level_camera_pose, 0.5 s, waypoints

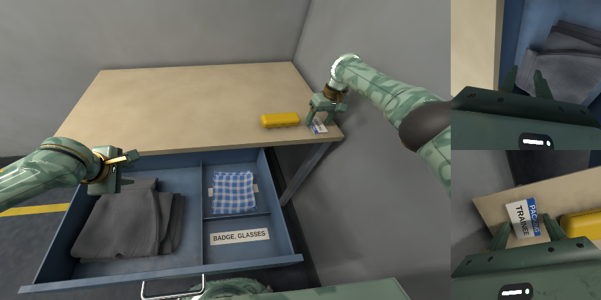R 361 460 501, 1 100 -1, -99 0 -10, 68. L -282 438 255, 2 91 42, 9 42 -90, 35. Base. Head -6 52. Camera 1281, 0 79 62, 100 0 0
R590615375501600499401500490068 L430609314502591542509542410035 B500500500 E500500

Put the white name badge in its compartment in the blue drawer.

R590616375501600499401500490060 L430609314502591542508541409035 E498498
